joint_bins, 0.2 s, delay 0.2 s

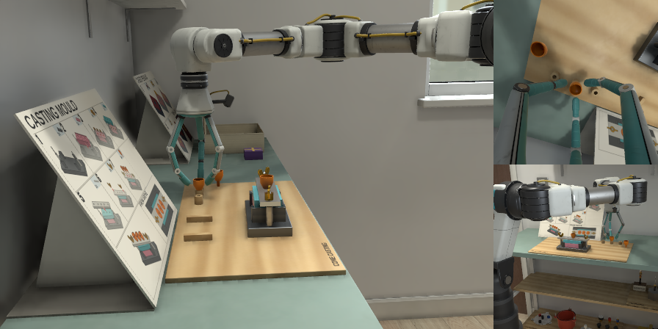R joints 96 44 -92 92 90 -89 -42, 662 -258 53, 0 0 -100, 0 100 0, 38, tips 0 -25 200, 22 13 199, -22 13 200. Torso joints 284. Base. Camera 473 851 334, 7 -97 -22, -100 -7 -2

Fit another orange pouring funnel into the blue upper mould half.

128 128 128 128 128 128 128 43 128 132 128 125 125 128 132 126 128 128 128 128 128
